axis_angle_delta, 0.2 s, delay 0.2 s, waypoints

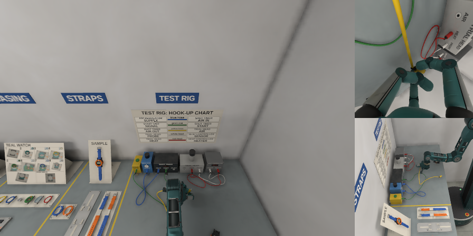R 482 -64 870, 43 -54 -73, 43 -59 69, 23, tips 0 29 106, 12 7 137, -14 8 140. Base. Head 0 33. Camera 119 0 1668, 84 0 -55, 0 -100 0

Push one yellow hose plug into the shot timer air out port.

position: 2.5 1.0 0.2; rotation: -0.14 0.01 0.99 10.1; gripper: 0.9; thumb: 0.0 0.0 0.1; index: -1.7 -1.0 -1.6; middle: 1.6 -0.9 -1.3
base: 0.0 0.0 0.0
head: -0.5 0.3
